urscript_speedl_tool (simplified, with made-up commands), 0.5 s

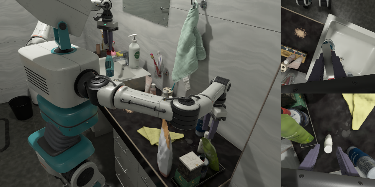R 343 645 714, 0 100 0, -15 0 99, 52. L -192 424 1240, 0 100 -1, -88 0 48, 21. Base. Camera 778, 2 52 85, 100 -3 0

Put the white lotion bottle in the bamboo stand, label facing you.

right: speedl(in_tool([-0.001, 0.001, 0.118, 0.00, 0.00, 0.00]), a=5)
right: rq_move(151)
left: speedl(in_tool([0.000, 0.000, 0.000, 0.00, 0.00, 0.00]), a=5)
left: rq_move(222)
set_base([0.000, 0.000, 0.000])
